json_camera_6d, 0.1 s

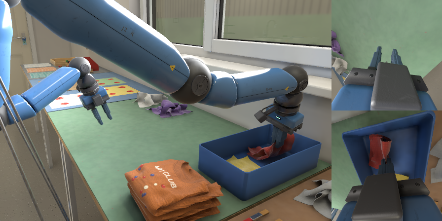R 352 99 828, 8 81 58, 55 45 -71, 3. L -243 32 1047, 29 83 47, -79 49 -37, 30. Base. Camera 1209, 0 -95 -32
{"right": {"position": [0.352, 0.099, 0.828], "rotation": [0.835, -0.370, 0.408, 0.545, 0.452, -0.706], "gripper": 0.003}, "left": {"position": [-0.243, 0.032, 1.047], "rotation": [0.540, 0.267, -0.798, -0.791, 0.486, -0.373], "gripper": 0.030}, "base": [0.000, 0.000, 0.000]}

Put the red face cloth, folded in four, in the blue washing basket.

{"right": {"position": [0.359, 0.117, 0.822], "rotation": [0.832, -0.372, 0.411, 0.548, 0.434, -0.715], "gripper": 0.000}, "left": {"position": [-0.243, 0.032, 1.047], "rotation": [0.540, 0.268, -0.798, -0.791, 0.486, -0.373], "gripper": 0.030}, "base": [0.000, 0.000, 0.000]}
